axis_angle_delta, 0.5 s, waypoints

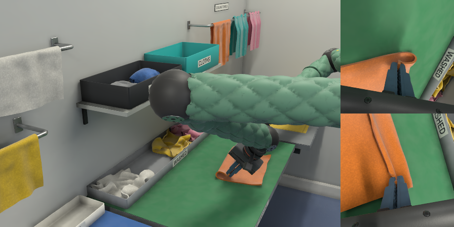R 601 -175 30, 47 48 -74, 85 0 53, 3. L 567 41 31, 57 -10 -81, 82 0 58, 3. Base. Camera 206 1148 684, 46 -82 -34, -88 -48 -1

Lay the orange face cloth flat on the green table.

right position: 0.2 -0.2 -0.1; rotation: -0.74 -0.29 -0.61 0.6; gripper: 2.2
left position: -0.1 0.1 -0.1; rotation: 0.66 0.34 0.66 0.8; gripper: 2.2
base: 0.0 0.0 0.0
